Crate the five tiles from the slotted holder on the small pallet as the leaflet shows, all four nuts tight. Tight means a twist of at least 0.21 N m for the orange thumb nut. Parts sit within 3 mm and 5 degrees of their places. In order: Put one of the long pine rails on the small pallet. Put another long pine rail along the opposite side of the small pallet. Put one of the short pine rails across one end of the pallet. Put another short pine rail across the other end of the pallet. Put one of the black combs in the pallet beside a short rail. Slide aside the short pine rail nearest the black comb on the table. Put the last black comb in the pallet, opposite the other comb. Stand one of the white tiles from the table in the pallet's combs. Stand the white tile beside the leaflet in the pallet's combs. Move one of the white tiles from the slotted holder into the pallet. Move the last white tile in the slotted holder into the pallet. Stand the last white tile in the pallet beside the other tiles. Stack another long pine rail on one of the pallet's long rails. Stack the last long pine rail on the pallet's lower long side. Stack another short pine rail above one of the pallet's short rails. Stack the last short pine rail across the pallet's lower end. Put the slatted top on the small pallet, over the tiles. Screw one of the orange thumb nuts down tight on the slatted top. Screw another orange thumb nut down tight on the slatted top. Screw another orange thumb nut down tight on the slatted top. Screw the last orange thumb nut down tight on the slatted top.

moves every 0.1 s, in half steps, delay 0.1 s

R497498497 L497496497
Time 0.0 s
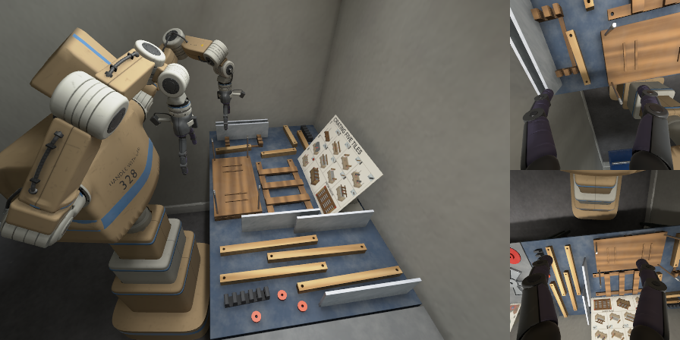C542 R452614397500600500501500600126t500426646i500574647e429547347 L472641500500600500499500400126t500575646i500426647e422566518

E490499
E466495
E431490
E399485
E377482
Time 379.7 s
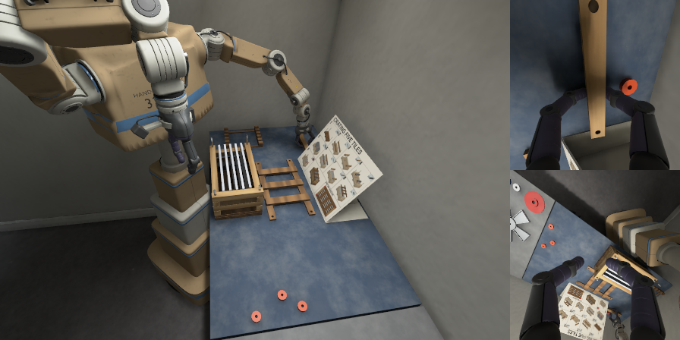C542 R462589358500600500435500576032t500475646i500524646e408517350 L578697524524597503596476513020t500518645i500482645e524587530

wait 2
L496486500
L496474500
L496458500
L496444498
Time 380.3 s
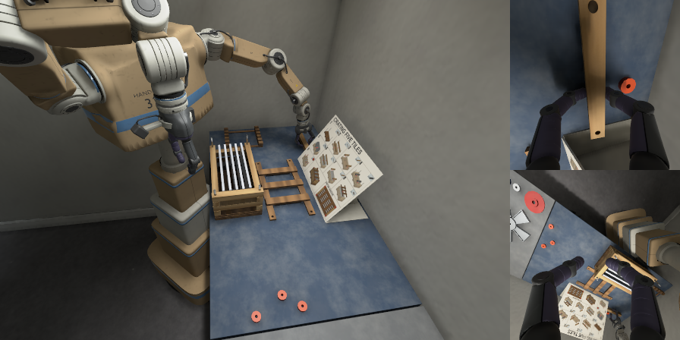C542 R462589358500600500435500576032t500475646i500524646e408517350 L578694524524597504596476513020t500518645i500482645e525583533

L496428500
L496418500
L498414500
L498412500
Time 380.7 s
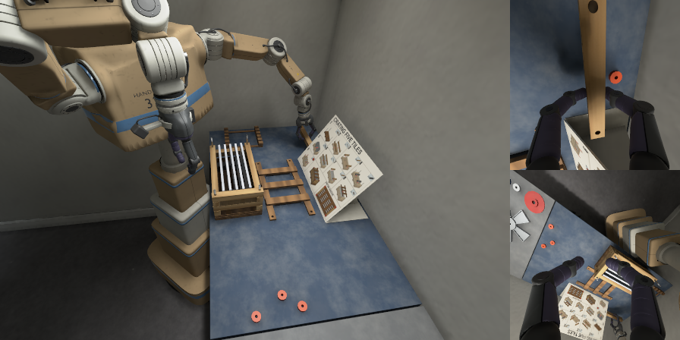C542 R462589358500600500435500576032t500475646i500524646e408517350 L578680524524597503596475513020t500518645i500482645e524573541

L498412500
L496414500
L496412500
L496414500
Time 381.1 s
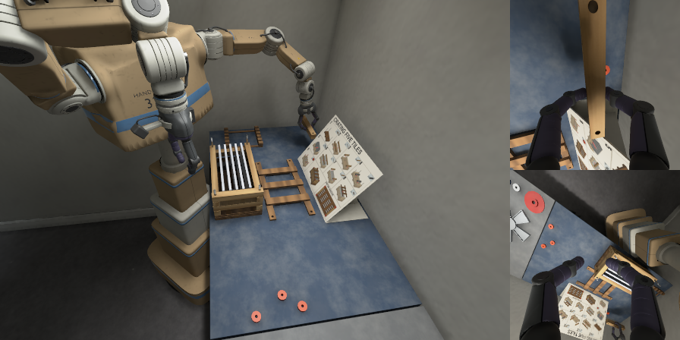C542 R462589358500600500435500576032t500475646i500524646e408517350 L578663524525597503596475513020t500518645i500482645e521565548

L498430498
L498448500
L498468500
hold
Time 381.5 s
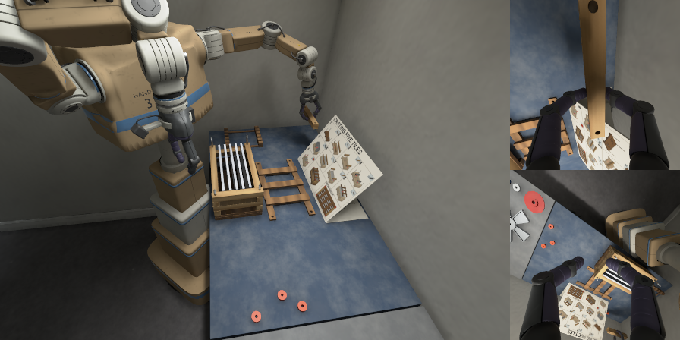C542 R462589358500600500435500576032t500475646i500524646e408517350 L578650524524597503596475513020t500518645i500482645e519562550

hold
hold
hold
B497496499
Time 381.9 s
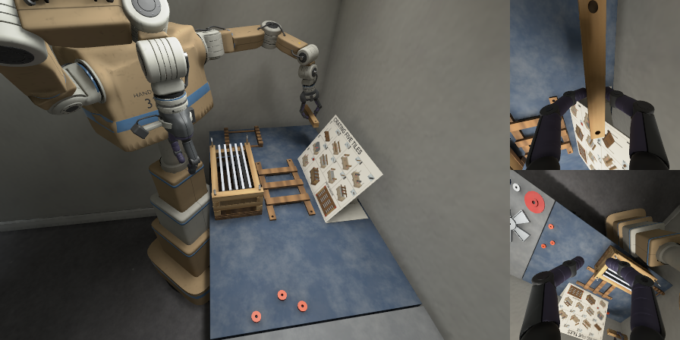C542 R462589358500600500435500576032t500475646i500524646e408517350 L578650524524597503596476513020t500518645i500482645e519562549

B491488499
B484478499
B477470498
B472462498
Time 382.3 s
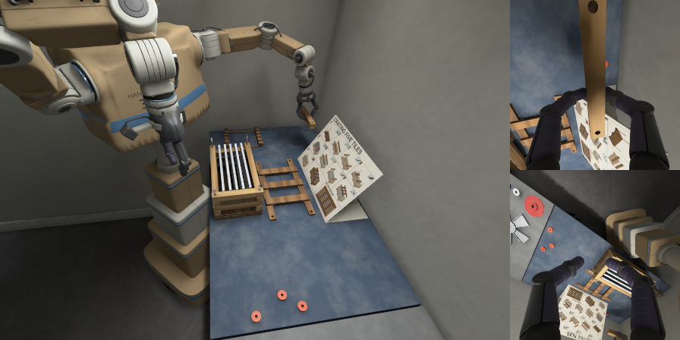C542 R452589355500600500436500577032t500475646i500524646e397517346 L569650521524597503596476513020t500518645i500482645e510562547

B468457498
B464453498
B462450497
B461447497
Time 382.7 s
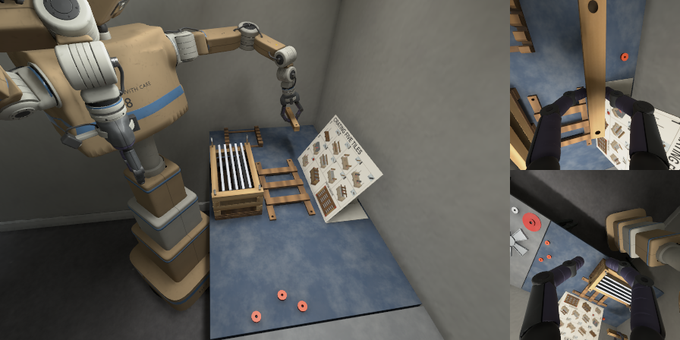C542 R429589348500600500436500577032t500475646i500524646e375517340 L547650513524597503596476512020t500518645i500482645e488562539

B461448497
B463451497
B467456497
B471461498
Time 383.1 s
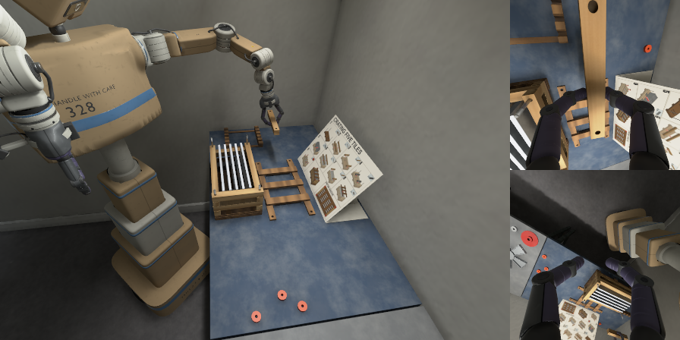C542 R403589340500600500437500577032t500475646i500524646e350517333 L523649504524597503596476511020t500518645i500482645e465562530

B476468498
B482476499
B489486499
hold
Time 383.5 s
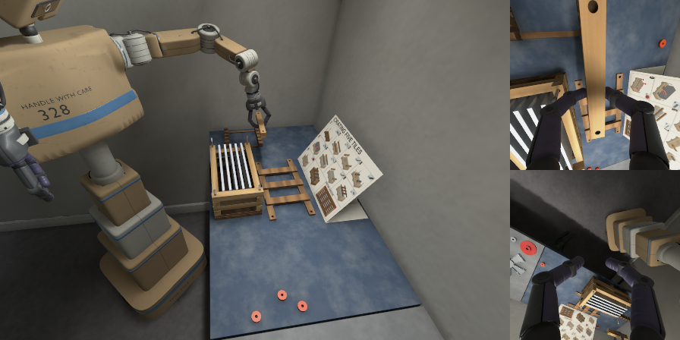C542 R390590336500600500437500578032t500475646i500524646e338517330 L511649500524597503596476511020t500518645i500482645e453562526

hold
hold
hold
hold
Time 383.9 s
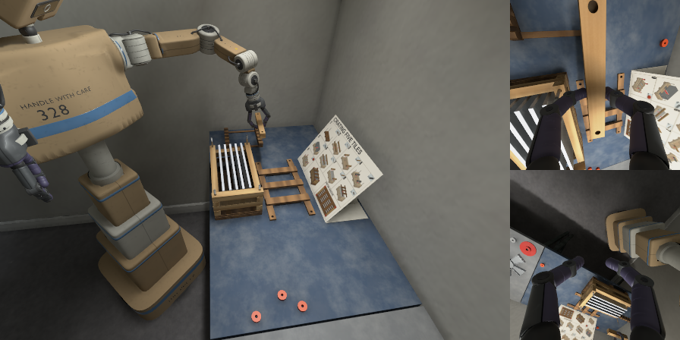C542 R391590336500600500437500578032t500475646i500524646e337517330 L512650500524597503596476511020t500518645i500482645e453562526

L492492497
hold
hold
hold
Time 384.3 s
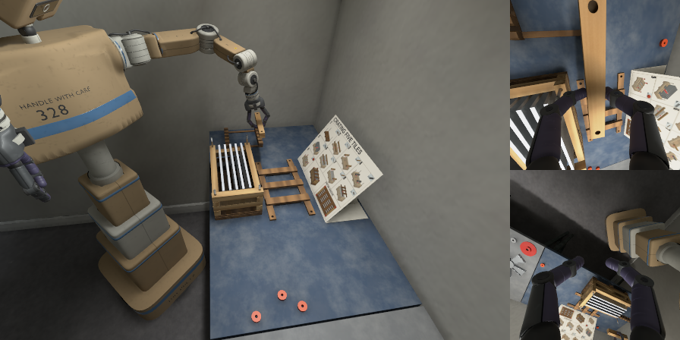C542 R391589336500600500437500578032t500475646i500524646e337517329 L511650500524597503596476511020t500518645i500482645e453562527

hold
L476494494500522500500
L453494488500546502500
L425494482502574504500
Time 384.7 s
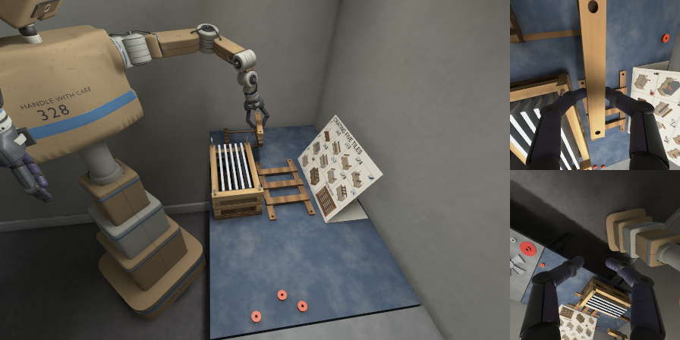C542 R391590336500600500437500578032t500475646i500524646e337517329 L507650499524597500597476496020t500518645i500482645e451562530

L407496478502594504500
L400496474502604504500
L398496472502608506500
L400496468503608506500
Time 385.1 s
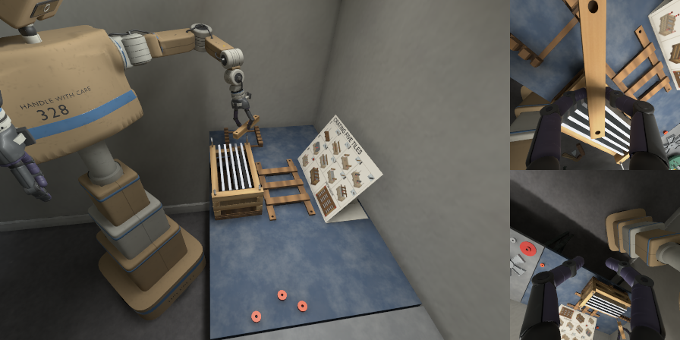C542 R391589336500600500437500578032t500475646i500524646e337517329 L488649493516598487573479435020t500518645i500482645e443564540

L402496470504606504500
L418496473502588504500
L439496481502564504500
L465496489502536504500
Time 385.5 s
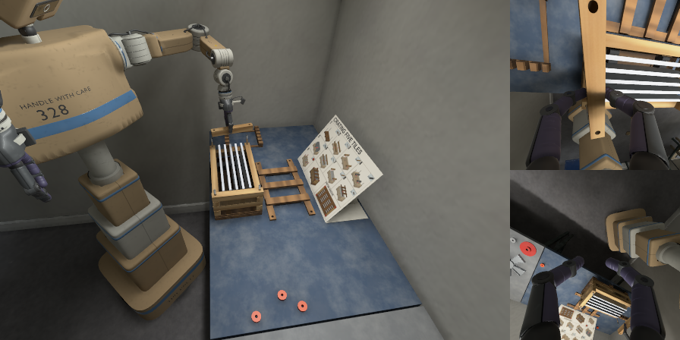C542 R391589336500600500437500578032t500475646i500524646e337517329 L472649488505598483522482404020t500518645i500482645e440565542

hold
hold
hold
hold
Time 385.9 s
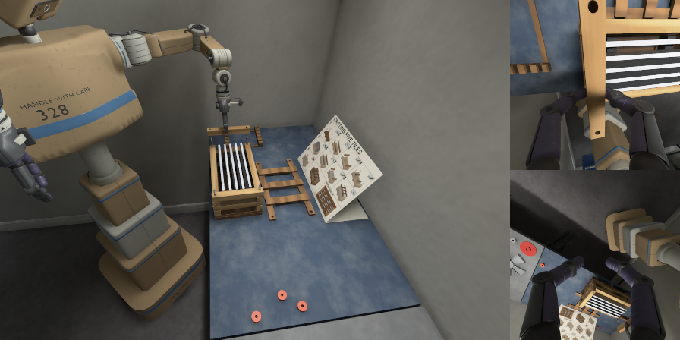C542 R391589336500600500437500578032t500475646i500524646e337517329 L471649488503599483516483403020t500518645i500482645e441565542

hold
L496510498500500498500
L498522498500500496500
L498518500500500496500
hold
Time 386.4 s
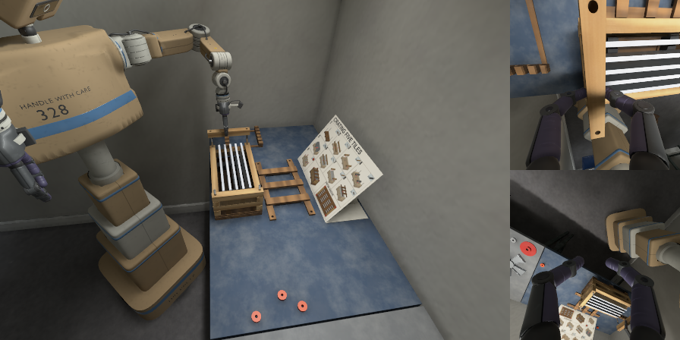C542 R391589336500600500437500578032t500475646i500524646e337517329 L471653487504599483516483403020t500518645i500482645e441565541

L496496500
hold
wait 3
L496498500
L496502500
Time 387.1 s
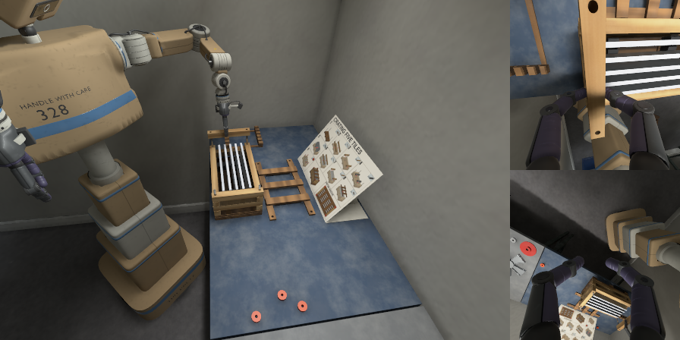C542 R391589336500600500437500578032t500475646i500524646e337517329 L471653487504598483516483403020t500518645i500482645e441565541

L496504500
L498506500
L498508500
L496508500
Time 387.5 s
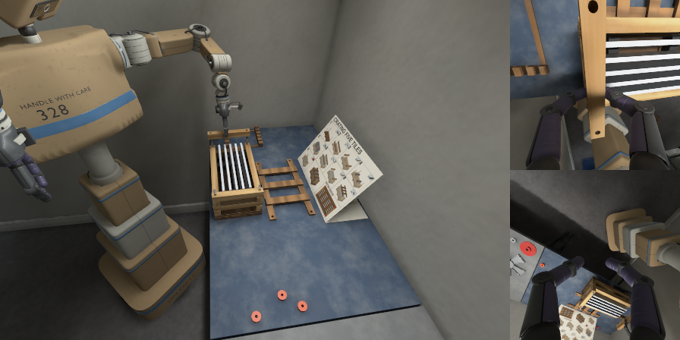C542 R391589336500600500437500578032t500475646i500524646e337517329 L471654487504598483516483403020t500518645i500482645e441565541

L496508500
L496508500
L496506500
L496506500
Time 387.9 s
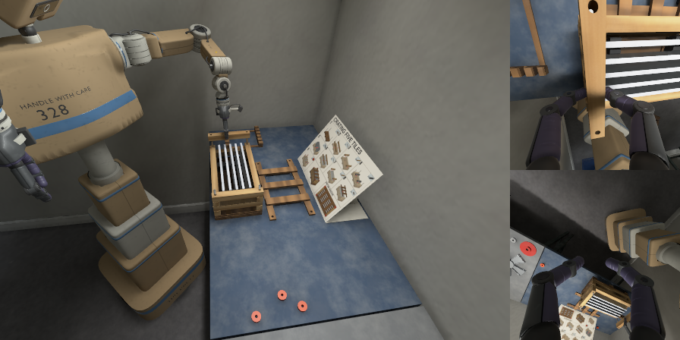C542 R391589336500600500437500578032t500475646i500524646e337517329 L471657487504599483516483403020t500518645i500482645e442565541

L496508500
L496508500
L496508500
L496496500
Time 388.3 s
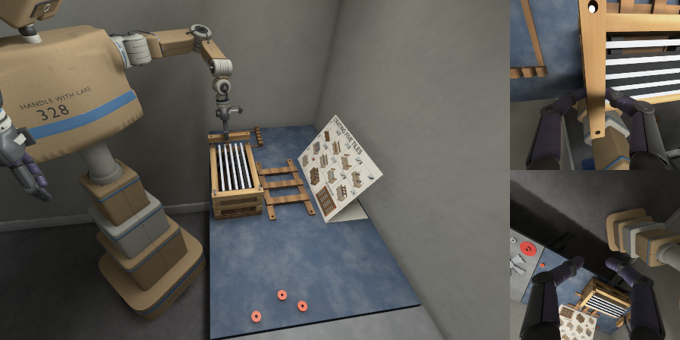C542 R391589336500600500437500578032t500475646i500524646e337517329 L471659487504598483516483403020t500518645i500482645e442566540

hold
hold
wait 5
L498496500
L498498500
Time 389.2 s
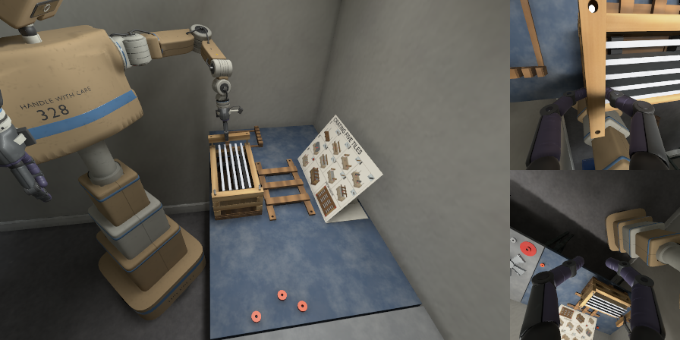C542 R391589336500600500437500578032t500475646i500524646e337517329 L471659487504598483516483403020t500518645i500482645e442566540

L498504500
L498506500
L498508500
L498506500
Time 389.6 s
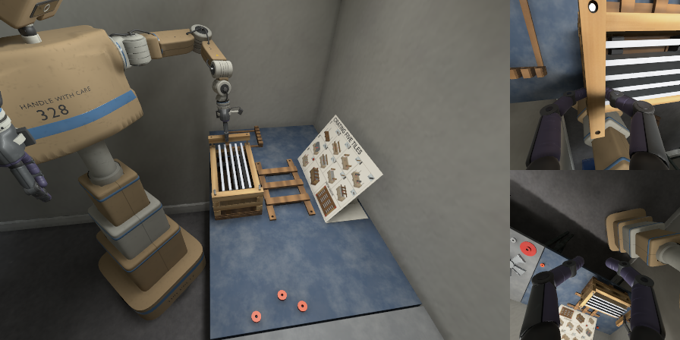C542 R391589336500600500437500578032t500475646i500524646e337517329 L471660487504599483516483403020t500518645i500482645e443566540

L498506500
L496504500
L496500500
hold
